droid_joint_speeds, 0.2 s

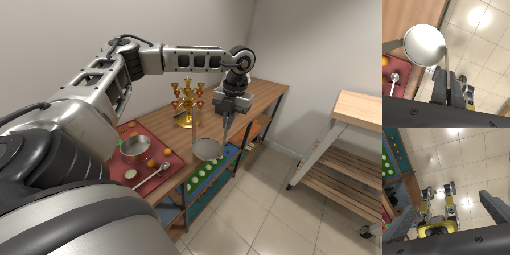R joints 152 34 -119 93 -41 99 -130, 370 -163 1253, 0 0 -100, 0 -100 0, 110. L joints 106 50 -102 97 -80 89 55, 465 246 1019, 0 0 -100, 16 -99 0, 4. Torso joints 425. Base. Head 45 38. Camera 101 61 1310, 56 56 -62, 71 -71 0

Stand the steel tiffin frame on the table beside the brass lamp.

[0.00, 0.00, 0.00, 0.00, 0.00, 0.00, 0.00, 0.00, -0.12, 0.52, -0.06, -0.04, -0.20, -0.05, -0.53, 1.00, 0.000, 0.000, 0.000, 0.00, 0.00, 0.00]
